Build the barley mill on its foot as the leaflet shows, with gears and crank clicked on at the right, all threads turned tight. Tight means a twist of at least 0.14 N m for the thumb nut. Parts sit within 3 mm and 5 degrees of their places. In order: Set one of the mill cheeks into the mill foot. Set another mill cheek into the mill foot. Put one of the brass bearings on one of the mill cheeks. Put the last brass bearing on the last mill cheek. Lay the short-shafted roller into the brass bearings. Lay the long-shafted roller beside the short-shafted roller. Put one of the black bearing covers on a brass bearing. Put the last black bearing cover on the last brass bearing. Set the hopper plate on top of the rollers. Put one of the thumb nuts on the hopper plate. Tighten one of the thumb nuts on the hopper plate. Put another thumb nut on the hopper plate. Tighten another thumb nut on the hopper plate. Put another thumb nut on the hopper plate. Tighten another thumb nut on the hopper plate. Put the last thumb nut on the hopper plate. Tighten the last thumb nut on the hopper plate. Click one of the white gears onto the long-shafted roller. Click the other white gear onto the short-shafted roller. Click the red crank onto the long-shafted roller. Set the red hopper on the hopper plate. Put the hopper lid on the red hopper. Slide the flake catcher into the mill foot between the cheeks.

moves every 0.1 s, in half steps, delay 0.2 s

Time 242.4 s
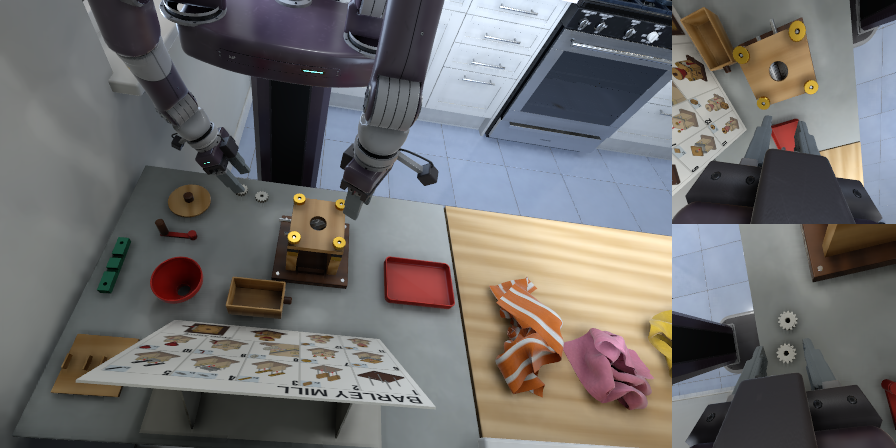C556 R468668389549587497493501400052e438550374 L529625343500600500555500584034e532511384

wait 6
L501500503
hold
L501498503
hold
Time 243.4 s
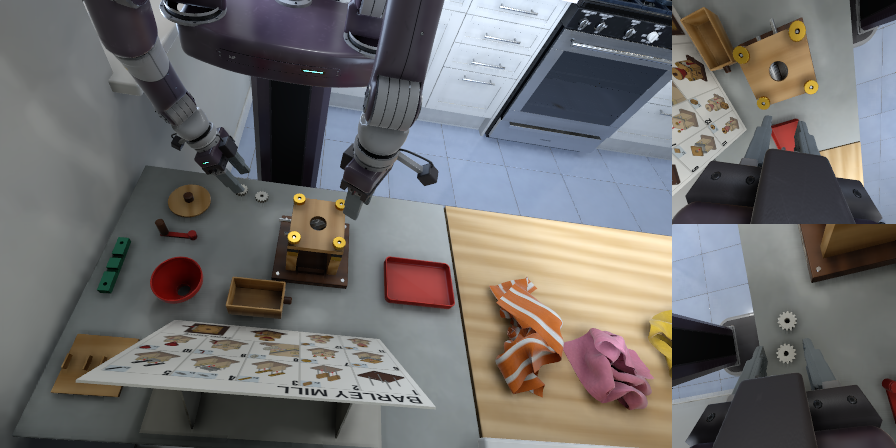C556 R468668389550587497492501400052e437551373 L529625343500600500555500584034e532511384

hold
R504518502
R505538503
R504542502
R501532503499500502500
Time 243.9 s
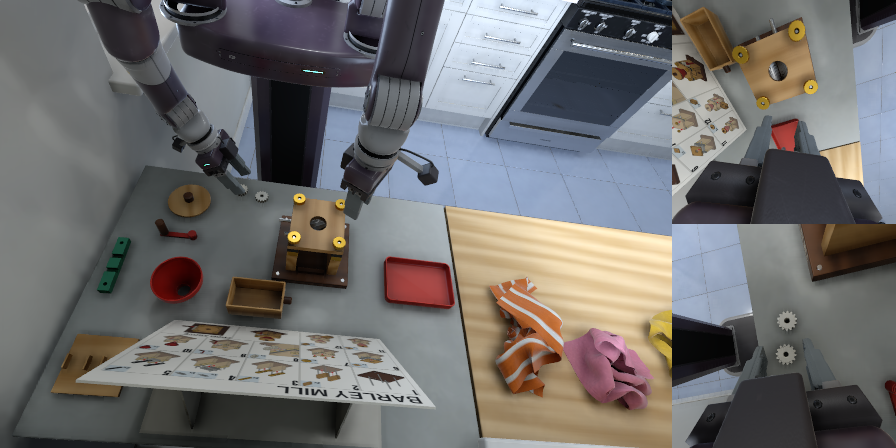C556 R468671389550587497492501400052e437552373 L529625343500600500555500584034e532511384

R501516503
L501498503
R499500502
R499500502500500500460
